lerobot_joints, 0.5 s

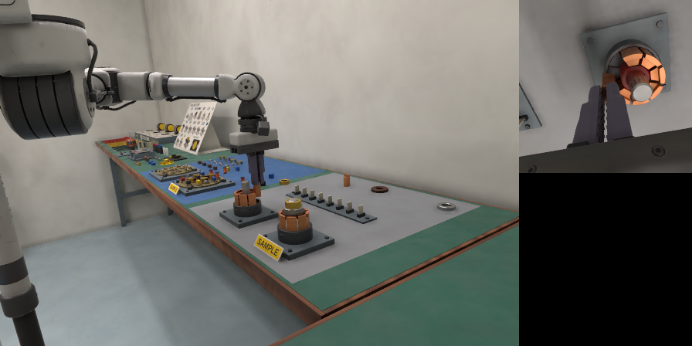R joints -76 95 93 119 87 85 48, 647 126 91, -1 -1 -100, -100 0 1, 5. Torso joints 616. Base. Camera 240 -616 305, 47 85 -23, 86 -50 -8
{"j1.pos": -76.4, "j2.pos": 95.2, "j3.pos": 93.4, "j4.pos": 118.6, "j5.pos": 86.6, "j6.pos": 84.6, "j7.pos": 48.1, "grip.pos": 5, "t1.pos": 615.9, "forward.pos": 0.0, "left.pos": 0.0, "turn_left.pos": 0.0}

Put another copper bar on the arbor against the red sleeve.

{"j1.pos": -76.9, "j2.pos": 95.0, "j3.pos": 94.0, "j4.pos": 119.2, "j5.pos": 87.2, "j6.pos": 84.3, "j7.pos": 47.9, "grip.pos": 0, "t1.pos": 615.9, "forward.pos": 0.1, "left.pos": 0.0, "turn_left.pos": 0.0}
